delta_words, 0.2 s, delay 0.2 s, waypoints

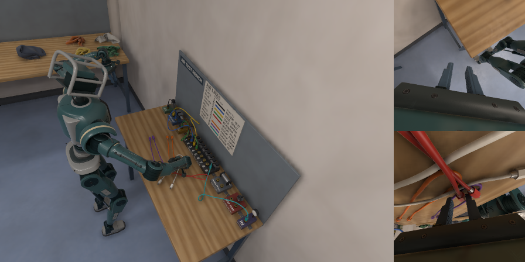R -41 1319 961, -60 74 31, -47 -1 -88, 27. L -482 1060 1515, 27 96 -9, -28 -1 -96, 27. Base. Camera 1344, 9 70 71, 99 -13 0

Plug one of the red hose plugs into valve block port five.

R right 2 down 2 near 4 tipaway 0 L right 0 tipaway 0 B500500500
